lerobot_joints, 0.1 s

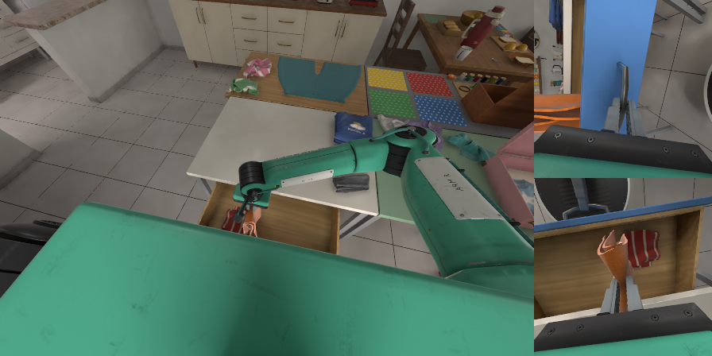R joints 75 2 -106 108 -112 75 111, 355 121 896, 1 9 -100, 1 100 9, 12. L joints 9 29 -109 106 -63 -90 18, 199 64 719, 87 -15 -46, -46 5 -89, 12. Torso joints 725. Base. Head 12 58. Camera 121 16 1502, 52 11 -85, 21 -98 0
{"right_j1.pos": 75.2, "right_j2.pos": 2.2, "right_j3.pos": -105.8, "right_j4.pos": 108.2, "right_j5.pos": -111.8, "right_j6.pos": 75.0, "right_j7.pos": 110.8, "right_grip.pos": 11, "left_j1.pos": 8.7, "left_j2.pos": 29.5, "left_j3.pos": -109.2, "left_j4.pos": 105.6, "left_j5.pos": -62.6, "left_j6.pos": -89.5, "left_j7.pos": 18.0, "left_grip.pos": 10, "t1.pos": 725.4, "forward.pos": 0.0, "left.pos": 0.0, "turn_left.pos": 0.0, "pan.pos": 11.9, "tilt.pos": 58.0}

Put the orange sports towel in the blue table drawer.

{"right_j1.pos": 74.0, "right_j2.pos": 2.7, "right_j3.pos": -106.8, "right_j4.pos": 107.5, "right_j5.pos": -113.2, "right_j6.pos": 73.8, "right_j7.pos": 110.3, "right_grip.pos": 6, "left_j1.pos": 8.7, "left_j2.pos": 29.5, "left_j3.pos": -109.3, "left_j4.pos": 105.6, "left_j5.pos": -62.4, "left_j6.pos": -89.3, "left_j7.pos": 17.7, "left_grip.pos": 0, "t1.pos": 725.4, "forward.pos": 0.2, "left.pos": -0.1, "turn_left.pos": 0.0, "pan.pos": 11.9, "tilt.pos": 58.0}
